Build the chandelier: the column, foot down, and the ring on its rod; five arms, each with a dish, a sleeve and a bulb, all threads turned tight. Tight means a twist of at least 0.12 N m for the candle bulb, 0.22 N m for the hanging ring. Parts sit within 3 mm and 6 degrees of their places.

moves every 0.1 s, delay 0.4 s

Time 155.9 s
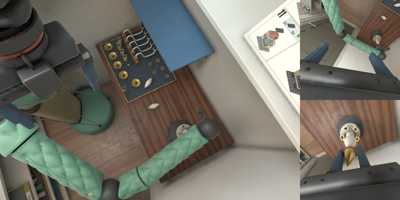C576 R563722261500600500598500521052e457691194 L462570264498596471577520561110e459554400

hold
R498498501500476499500
R499498501500452499500
R499498501500445500500e507485498
R498498501500444500500
R499497501500444500500
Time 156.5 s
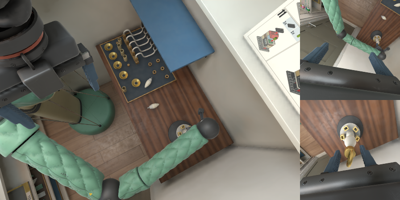C576 R562722261500600500594500535052e457690193 L462570264498596471577520561110e459554400

R499498501500444500500
R499497501500444500500
R498498501500445500500e506488500
R499498501500446500500
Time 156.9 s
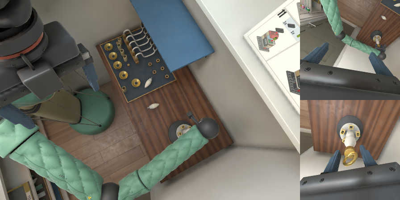C576 R562722261500600500546500589052e458684190 L462570264498596471577520561110e459554400

R498498501500445500500
R498498501500447500500
R499498500500447499500
R499498501500446500500e506490502
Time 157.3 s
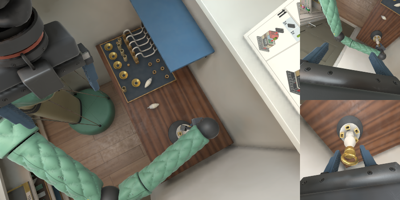C576 R562722261500600500454500589052e459679188 L463570264498596471577520561110e459554400

R498497502500448500500
R499497501500458500500
R499498501500471500465
R498498501500484500500
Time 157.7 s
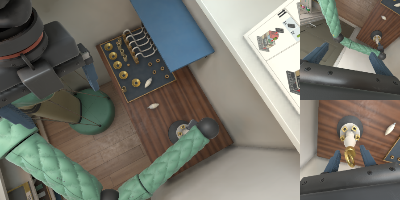C576 R562723261500600500404500526052e460674186 L462570264498596471577520561110e459554400

hold
hold
hold
R499498501500516499500
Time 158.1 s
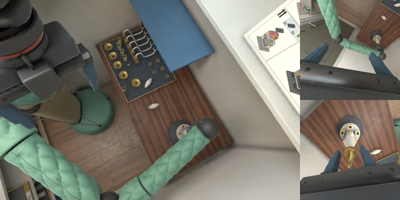C576 R562722261500600500402500479031e460672186 L463570264498596471577520561110e458554400

R499498501500538500500
R499498501500551500500
R499498501500553500500e504509509
R499498501500553500500
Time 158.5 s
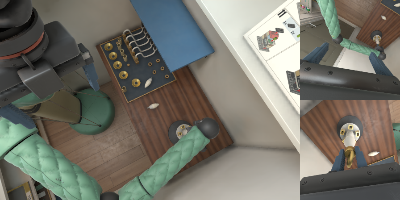C576 R562722261500600500402500482027e460673186 L463570264498596471577520561110e458554400

R499498501500553500500
R499498501500553500500
R499498501500554500500
R499498501500556500500e503511510
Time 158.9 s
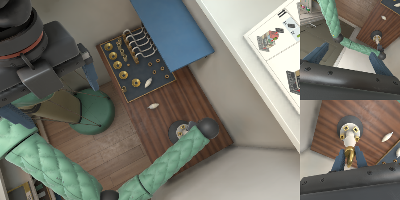C576 R562722261500600500416500554027e459676187 L462570264498596471577520561110e458554400

R499498501500556500500
R499498501500556500500
R499498501500556500500
R499498501500555500500e503512512
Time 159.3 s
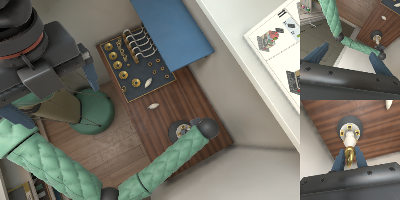C576 R562722261500600500493500600027e459681189 L462570264498596471577520561110e458554400

R499498501500556500500
R499498501500548500500
R499498501500534500500
R499498501500520500525
